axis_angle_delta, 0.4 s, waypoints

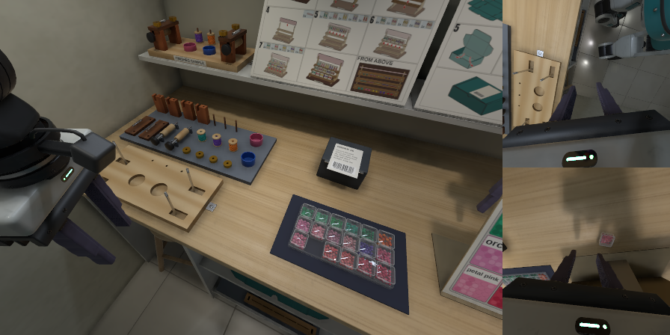R 401 -541 76, -21 19 -96, -65 -76 -1, 51. L 300 220 162, 0 0 -100, -100 0 0, 51. Base. Camera 150 1 483, 69 1 -72, 1 -100 0

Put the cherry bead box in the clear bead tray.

right position: -1.4 -5.4 -0.7; rotation: 0.21 0.44 -0.87 2.3
left position: 0.0 0.0 0.0
base: 0.0 0.0 0.0
